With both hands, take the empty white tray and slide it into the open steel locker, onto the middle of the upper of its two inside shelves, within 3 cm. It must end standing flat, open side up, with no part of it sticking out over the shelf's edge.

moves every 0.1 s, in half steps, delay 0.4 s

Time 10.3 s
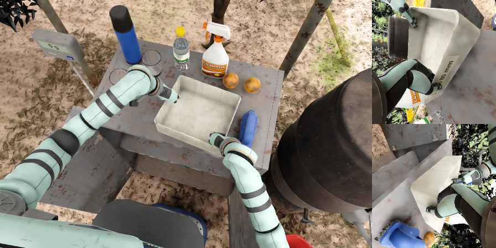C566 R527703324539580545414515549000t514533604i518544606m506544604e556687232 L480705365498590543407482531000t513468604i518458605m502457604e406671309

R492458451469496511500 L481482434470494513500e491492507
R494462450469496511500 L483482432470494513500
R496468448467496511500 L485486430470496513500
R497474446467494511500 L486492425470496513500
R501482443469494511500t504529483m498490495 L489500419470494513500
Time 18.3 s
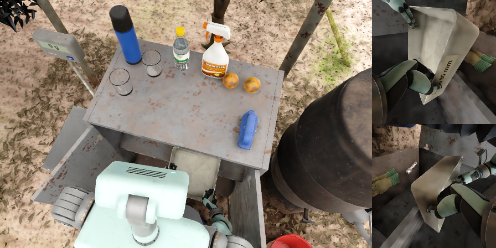C566 R526823297539550578409510539000t514533604i518543606m503543605e547756197 L472817330498566575401487509000t513467604i518457606m503457605e388765268

R499488494498502500500 L499490496t505471483i498523487m501507497
R498468488496504501500 L499472492496500503500
R502448486492502501500 L502456489490500504500
R506436487488500502500 L506444489488500504500
R511438492486500502500 L509446492486498504500
R512446500486500502500 L510458498485498504500
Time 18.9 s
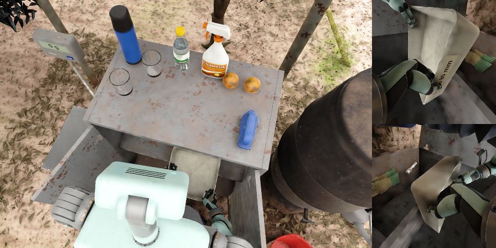C566 R526822297539550577409510539000t514533604i518543606m503543605e546756196 L472817329498566575401487509000t513467604i518457605m504457605e388765268

R512458510485500504500t502529484i497478488 L510470511485498504500
R511466517483502505500e477518518 L512480522483500505500
R508474527481506505500e469528533 L512488537481504507500
R506480538478508503500e472536553 L512494551479506507500
R504486550476510504500e491540572 L515502570477508508500
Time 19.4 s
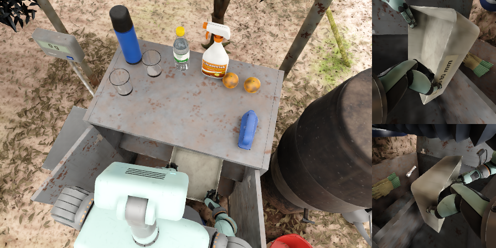C566 R528806295537561570408512538000t514533604i518543606m503543605e538753188 L474804327496576565402485511000t513467604i517457605m505457605e389765274

R504492564477512506500e516542591 L518510586475512508500
R502498577479512505500e535538604 L516514599479510507500
R501504585485510504500 L512514603485508506500
R498508589490508504500e523522606 L506514604490508504500
R494512592494506501500e523512604 L500514603
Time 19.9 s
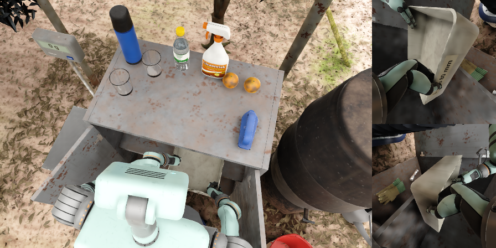C566 R530801303536575556409514540000t513533604i519543606m503543605e534760199 L478803339494586551403482519000t513467604i517457605m505457605e394764291

R490518593500504498500e516506599 L494516600502502500500
R487522595506500497500e521498594 L485518600508500499500
R483528594511498494500e512494587 L477522595514496498500
R476534591515496494500e499492581 L467524588517494495500
R470534580517496493500e502488575 L464522577517496495500
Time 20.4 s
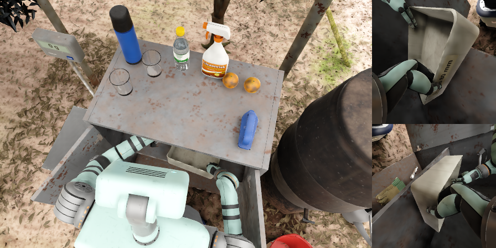C566 R530805330537583542413516546000t513533604i519543606m503543605e542768233 L481808369495592539406482529000t513467604i517457605m505457605e408752317

R470532564517496493500e500488563 L463520563518496497500
R473526545513498494500e496488549 L469516547516498497500
R476518530510500496500e496490539 L475512534512500498500
R486510514506500497500e500492524 L483506519508500501500
R496504503
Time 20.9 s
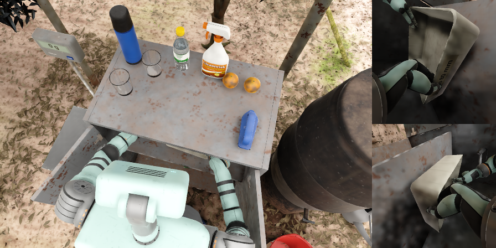C566 R524813355540576552412515546000t513533604i519543606m503543605e543765255 L474815394498587549405483526000t513467604i517457605m505457605e416747324

R499500496502500500500
hold
hold
R501502496 L498500498
R503506495 L498504498
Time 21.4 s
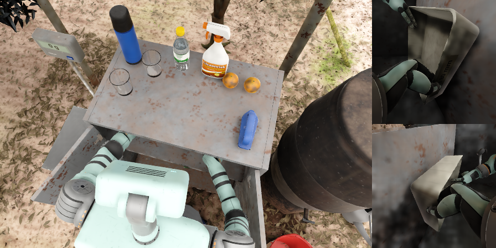C566 R519817362541572556413514546000t513533604i519543606m503543605e543764260 L470818401499584555404483525000t513467604i517457605m505457605e419745326

R503510495 L497506496
R501510496 L499506496
R499490496 L500490498
hold
R501494496
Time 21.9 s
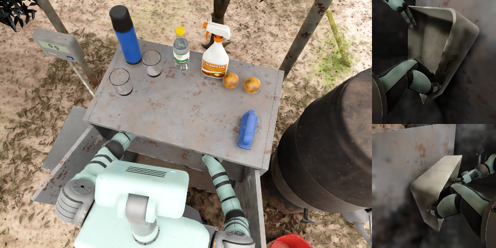C566 R519818362541571557413513547000t513533604i519543606m503543605e543764260 L470819401499584555404483524000t513467604i517457606m505457605e420744326

hold
hold
hold
R501500496 L498496498
R501504494502500498500 L497500496502500500500
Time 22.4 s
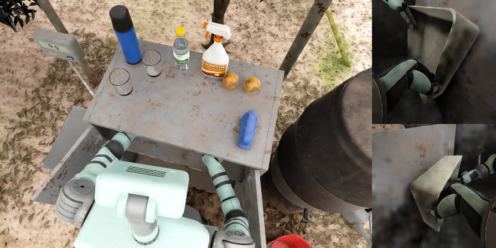C566 R519818362541571557412513547000t513533604i519543606m503543605e543764260 L470819401499584555404483524000t513467604i517457605m505457605e420744326

R501508494504500497500 L497504496504500499500
R501510494504502497500t503529485m501492496 L497504496504498499500
R501508494 L497502496504498499500
R501504494502500498500 L497500496
Rm499491494 L497498496502500502500
hold
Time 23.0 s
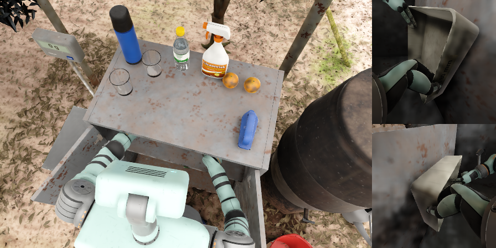C566 R519819362541570558413513547000t513533604i519543606m503543605e542764259 L470820401500583556404484524000t513467604i517457605m505457605e420745326

Rm500492495
Rt502523489i497483492m502494497 L496498499t504477489i499517491m499506497
R502498498t500508497i499494498m501498499 L496496499t501492497i500506498m500502499
R502496498t500499500i500501500m500501500 Lt500501500i500499500m500499500
Rt500498500m500501500 L498494498t500501500i500499500
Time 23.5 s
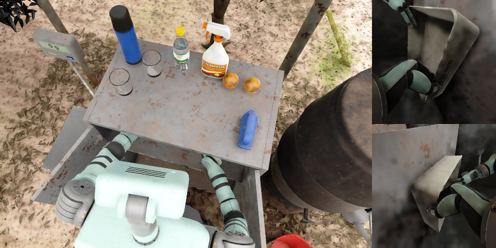C566 R519820361542569559413513547000t513533604i519544606m502543604e542764259 L470820400500582557404484524000t513467604i517457606m504457605e420745325

R502496498t500498500i500501500m500501500 Lt500502500i500499500m501498500
R500494498t500498500i500501500m500502500 L497492496500500500500t500502500i500499500m501498500
R500490498t500495500i500508500m500506500 L497490496t500506500i500493500m501493500
R500480498t500490500i500515499m501512500 L499478496t500511500i500486498m499487499
R500466498t500485500i499517498m501515500 L499462496t500515501i500482498m499485500
R500450498t500489500i499511499m501512500 L499448496t500510500i500488499m498489500
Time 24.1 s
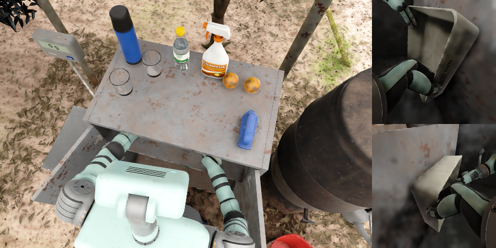C566 R520820361542569558413514547002t513531604i519547607m501546605e542764259 L470820401500582557404483524003t513470604i518454606m505454605e420745325

R501442496m501507500 L501440496500498500500
R506446489497510496500i499500500e501502492 L511442492507490505500
R515458477493520495500e492506489 L524454486514482510500
R522470470493526493500i500499500e488506486 L538464482518478511500
R525482464493528491500e489506483 L541476479520476511500
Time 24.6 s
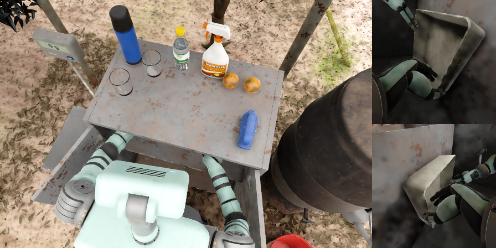C566 R519811361542569558413514547033t513517604i518564605m502562605e543764258 L470811400500582557404483524033t513484604i518437605m504438605e413746324

R528486459491530491500e497504482 L547482476520474513500
R533490452490530489500e509502482 L552482473520472513500
R541490441492528489500e513502470 L564482470520472513500e575514474
R548492430493526491500e505506453 L575482464518474513500e579498485
R500496500500500500500 L492498501498504498500e493498505
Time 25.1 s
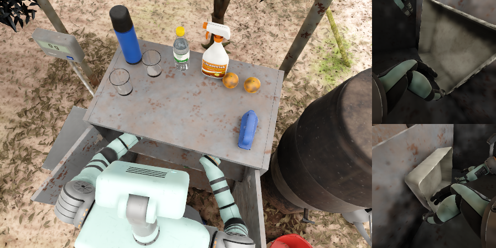C566 R525803353557570543425522563035t513516604i518563605m503563605e542766253 L477802397481572566404472503035t513484604i518436605m503437605e411750320

hold
hold
R502496498
hold
hold
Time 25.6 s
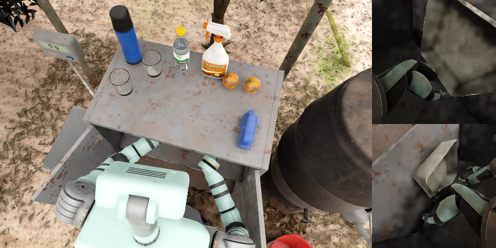C566 R529802347565568534434527570035t513516604i518563605m503563605e543766249 L484800394468565569406467488035t513484604i518436605m503437605e423753315

Re486504498
Re466508491
Re466506491
hold
hold
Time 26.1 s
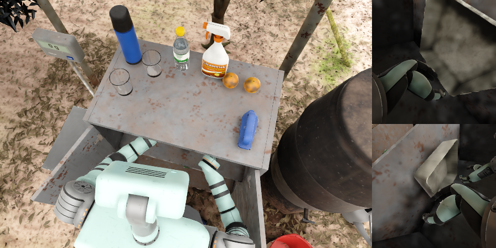C566 R529802347565568534434528570035t513516604i518563605m503563605e543766249 L484800394469565569406467489035t513484604i518436605m503437605e421753316

hold
hold
hold
hold
hold
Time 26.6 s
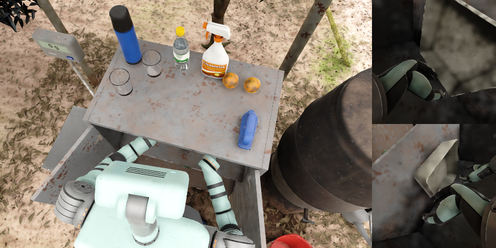C566 R529802347565568534434527570035t513516604i518563605m503563605e537767247 L484800394469565569406467489035t513484604i518436605m503437605e421753316

hold
hold
hold
hold
hold
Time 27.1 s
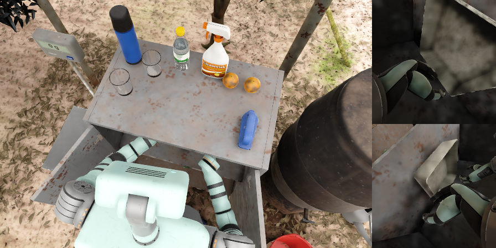C566 R529802347565568534434527570035t513516604i518563605m503563605e537767247 L484800394469565569406467489035t513484604i518436605m503437605e421753316

done
